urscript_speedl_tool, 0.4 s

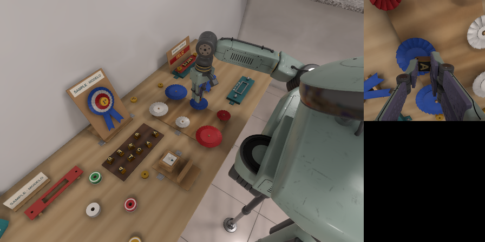R 102 621 645, -1 100 0, -82 -1 -57, 19. Base. Camera 1586, 3 78 63, 100 -4 0

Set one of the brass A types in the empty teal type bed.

speedl(in_tool([0.014, -0.295, 0.000, 0.00, 0.00, 1.33]), a=5)
rq_move(227)
set_base([0.000, 0.000, 0.000])
